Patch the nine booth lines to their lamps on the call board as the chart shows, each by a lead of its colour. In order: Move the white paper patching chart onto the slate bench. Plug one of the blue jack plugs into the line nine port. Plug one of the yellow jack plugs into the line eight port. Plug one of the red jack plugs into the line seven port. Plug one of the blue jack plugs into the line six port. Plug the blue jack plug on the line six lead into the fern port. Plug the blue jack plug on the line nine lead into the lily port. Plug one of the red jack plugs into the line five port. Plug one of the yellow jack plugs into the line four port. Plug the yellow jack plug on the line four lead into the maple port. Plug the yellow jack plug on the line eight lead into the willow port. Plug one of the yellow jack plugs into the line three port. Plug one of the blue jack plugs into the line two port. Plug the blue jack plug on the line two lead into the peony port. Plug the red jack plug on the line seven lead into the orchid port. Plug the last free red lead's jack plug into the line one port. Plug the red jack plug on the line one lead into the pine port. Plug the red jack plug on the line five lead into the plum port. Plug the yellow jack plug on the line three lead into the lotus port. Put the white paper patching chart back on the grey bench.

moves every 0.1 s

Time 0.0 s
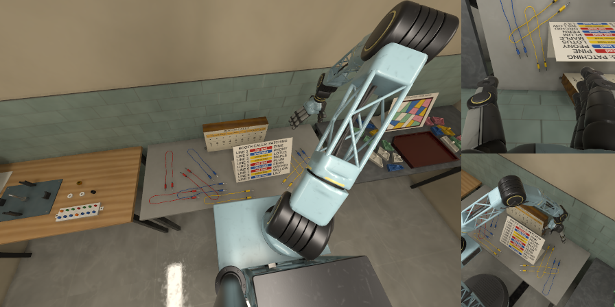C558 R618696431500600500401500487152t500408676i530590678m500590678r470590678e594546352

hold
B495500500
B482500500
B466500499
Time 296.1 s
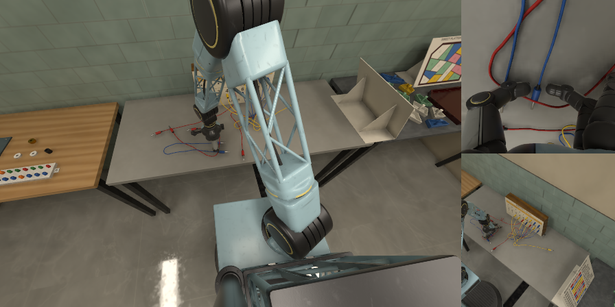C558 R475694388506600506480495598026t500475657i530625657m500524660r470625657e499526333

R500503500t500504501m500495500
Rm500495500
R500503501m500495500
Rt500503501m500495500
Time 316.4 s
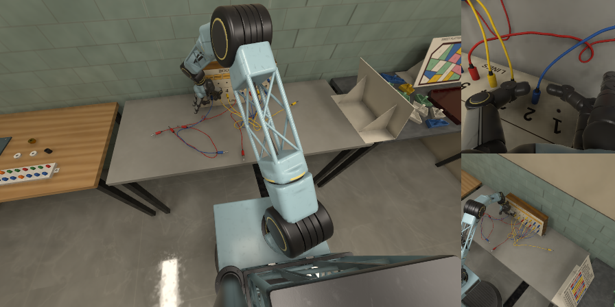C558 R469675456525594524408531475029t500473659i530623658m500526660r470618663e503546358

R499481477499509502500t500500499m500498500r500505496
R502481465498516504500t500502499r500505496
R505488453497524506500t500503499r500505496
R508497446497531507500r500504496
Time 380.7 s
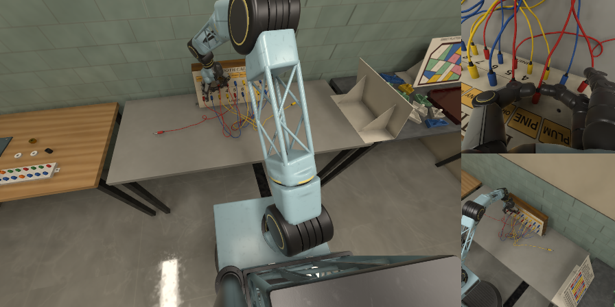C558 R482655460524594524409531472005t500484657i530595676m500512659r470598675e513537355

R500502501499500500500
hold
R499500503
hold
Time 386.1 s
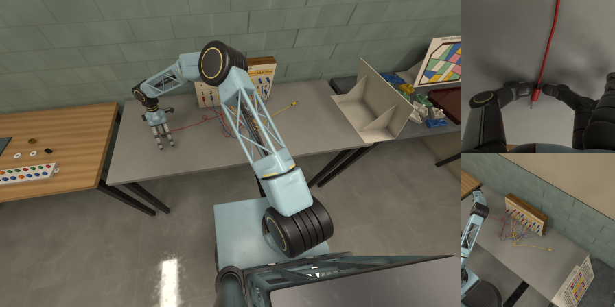C558 R396694409496600492542495409014t500479657i530625657m500516660r470624657e492572371

Rm500495500
Rt500503500m500499500
Rt500501499i500499501m500496498r500499501
R501500499t500505497i500495505m500489493r500494505
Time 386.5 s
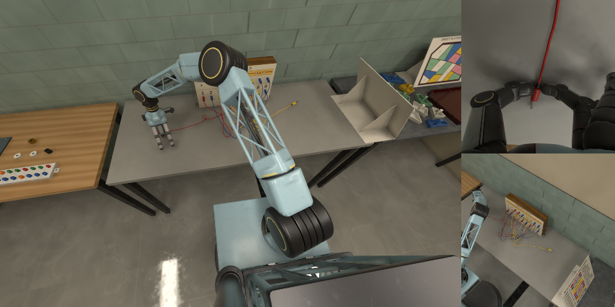C558 R396694408496600492542495409011t500481657i530624657m500514660r470624657e492572371

R501496499t500509495i500493506m500481489r500493506
R500492500t500510494i500493506m500481488r500493506
R500488500t500512494i500492506m500481489r500492506
R500486500t500509496i500492506m500486493r500492506
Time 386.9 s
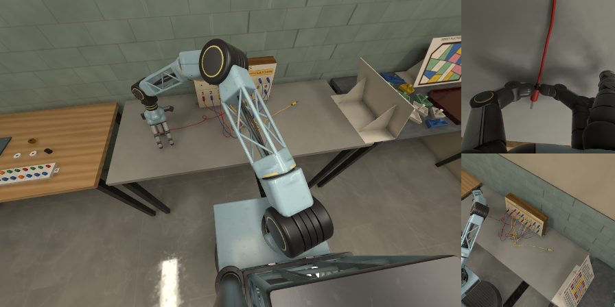C558 R396691408496600492542494409007t500481657i530616664m500512659r470615665e492571371

R500483500t500506498i500492506m500492497r500492506
R500482500t500505498i500492505r500492505
R500484500i500492505r500492505
R500490500i500492505
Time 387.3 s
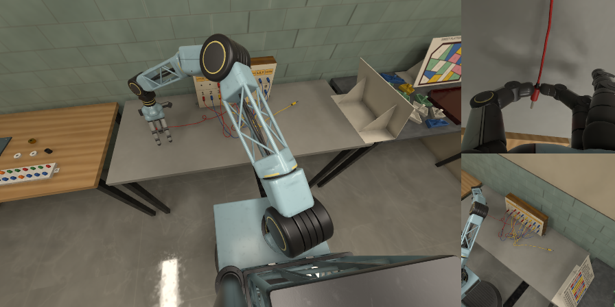C558 R396684408496600492542495409008t500481657i530606671m500512660r470606671e494567369

Ri500492505r500494503
hold
Rr500495502
R501498500i500499500r500495502
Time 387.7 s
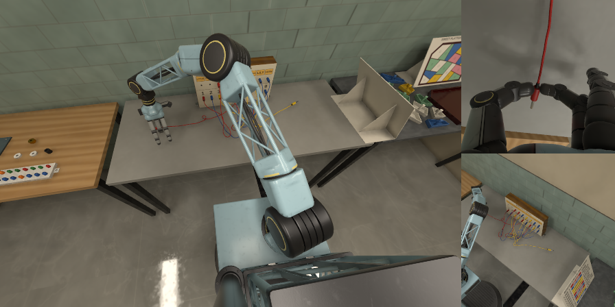C558 R396684408496600492542494409008t500481657i530600675m500512660r470599674e494567369

R503490499500502500500r500495502
R507479498501504500500
R517466496503511501500i500498501r500497501
R527458494504518501500
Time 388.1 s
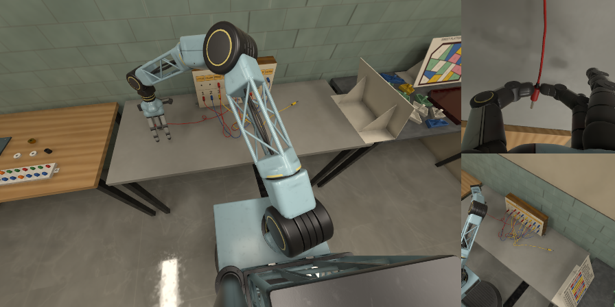C558 R401674407495600495531497405008t500481657i530599675m500512660r470595676e498559366

R536457494505523500500t500506497i500496501m500490494e533450477
R540460494505525500500t500507496i500498501m500488493
R543464496505526499500t500509496i500498501m500486492
R547465497505527498500t500510495m500485491
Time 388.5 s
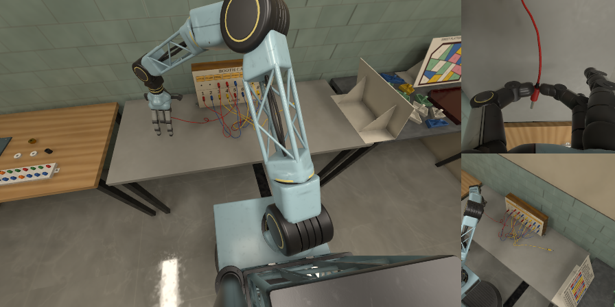C558 R417658405494600506495505400008t500481657i530596676m500512660r470594676e510538354

R549467499506528497500t500511494m500483489
R556469504506531497500t500512493i500499500m500481488
R560471508506533496500
R563476516506534494500t500513493m500480488
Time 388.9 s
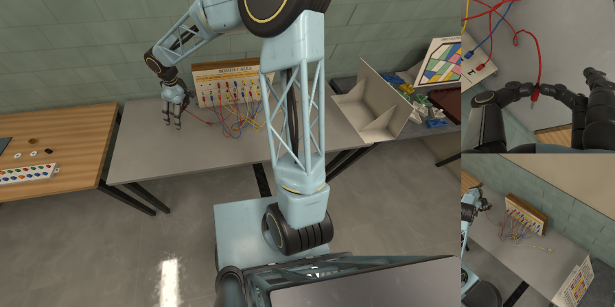C558 R441645407503599515452515413007t500482657i530594676m500512659r470594676e518522337

R560484524505534493500
R555496535504533493500
R550506545503532493500
R540516553503528493500
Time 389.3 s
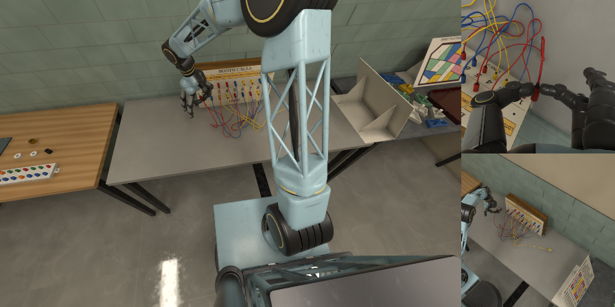C558 R464644422518597516420524446007t500482657i530595676m500512660r470594676e519520335

R529521556503523494500
R518522553502516495500
R510520546501511496500
R503514533
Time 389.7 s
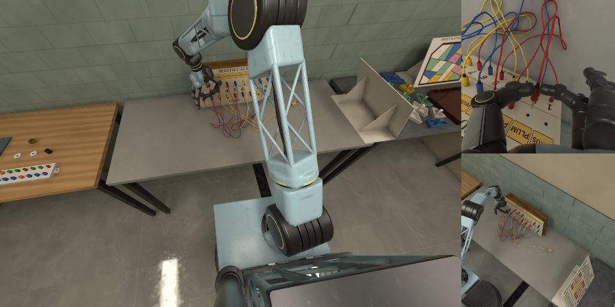C558 R472652442527595512411530465007t500482657i530595676m500512660r470594676e514533349

R500508521501502499500
R499503510
R499502504t500509496i500499500m500485492r500499501
Rt500505498i500498501m500490496r500498501
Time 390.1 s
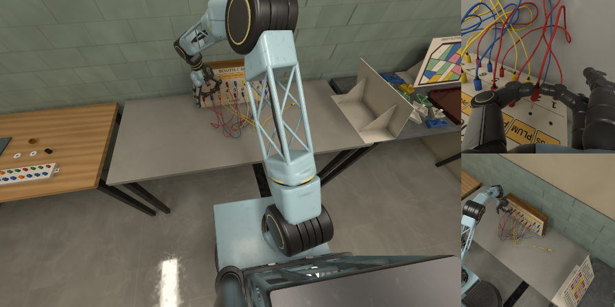C558 R471654446528595512411530466007t500482657i530594676m500512660r470594676e512537354

Rr500499501
Rt500506497i500500501m500490495
Ri500501500r500501500
R500500501
R499499502
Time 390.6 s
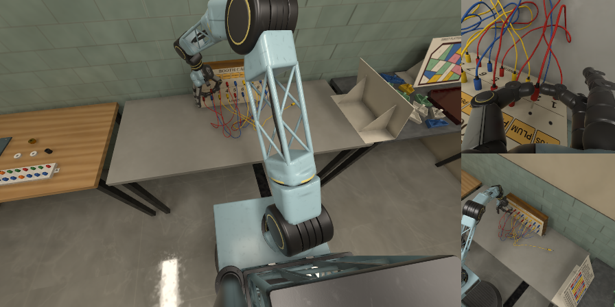C558 R471654446528595512411530466008t500481658i530594677m500512661r470594677e512537354

R498499502
R498499502499501499500
R498499503
R499500504
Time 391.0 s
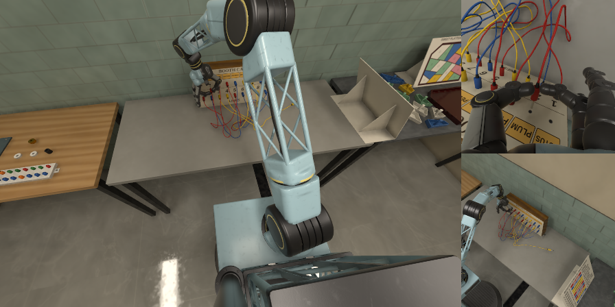C558 R470653447529595511411531466008t500481658i530594677m500512661r470594677e511538355

R499500505
R499500505
R499500505
R499501505
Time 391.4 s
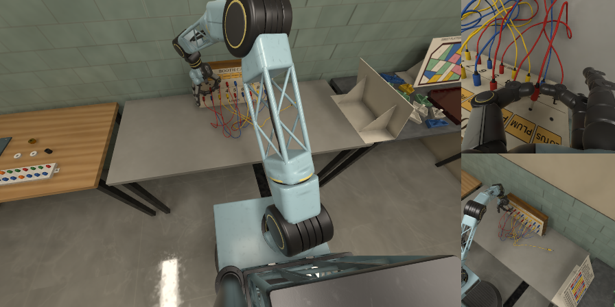C558 R470653450529595511411531466008t500481658i530594677m500512661r470594677e511540356

R500501505
R499502504
R499501504
R499500504
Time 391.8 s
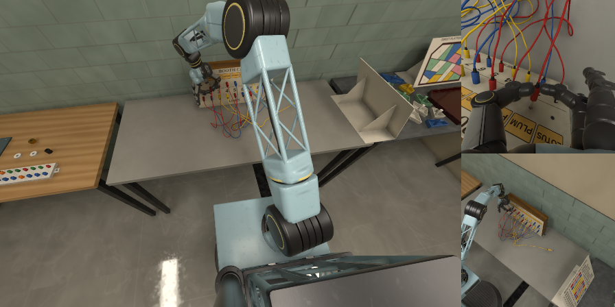C558 R470654451529595511411531466008t500481658i530594677m500512661r470594677e510542357

R500499505
R499499506
R499499506
R499500507m500489494
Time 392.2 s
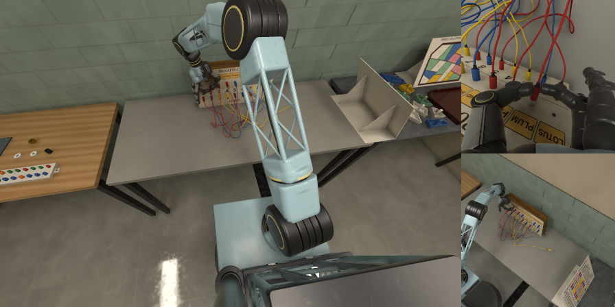C558 R469653454529595511411531466008t500482658i530594677m500513661r470594677e510543359

R499500507t500508496m500487492
Rt500509495m500485491
Rt500510495m500483490
R500500500t500511494m500482489
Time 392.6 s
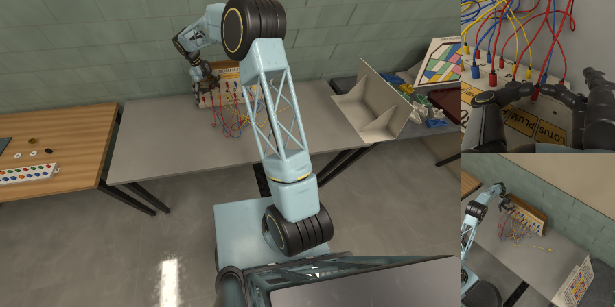C558 R469653455529595511411531466007t500482658i530594677m500512660r470594677e509544359

hold
Ri500500499
hold
hold
